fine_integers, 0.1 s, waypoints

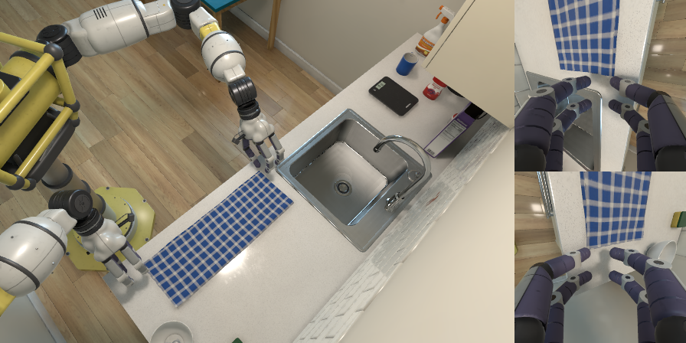R 570 -296 962, 45 -25 -86, 74 -43 51, 40, tips 30 -33 235, 29 33 235, -29 33 234, -29 -33 234. L 902 275 963, 45 -26 -86, -74 43 -52, 40, tips 30 33 235, 29 -33 234, -29 -32 235, -29 33 234. Camera 961 -421 2160, -6 47 -88, 96 28 8
57032,-29623,96211,23017,13228,3817,4034,2973,-3283,23476,2948,3311,23466,-2948,3272,23449,-2948,-3253,23433,90211,27540,96268,-13883,24201,-6745,3996,2970,3282,23472,2948,-3273,23418,-2948,-3220,23457,-2948,3267,23443

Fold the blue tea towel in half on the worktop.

56694,-30245,97711,23084,13244,3617,3030,2973,-2683,23276,2948,2511,23266,-2948,2472,23249,-2948,-2553,23233,89643,29456,97268,-13931,24287,-6654,4013,2970,3284,23515,2948,-3282,23408,-2948,-3263,23469,-2948,3281,23436
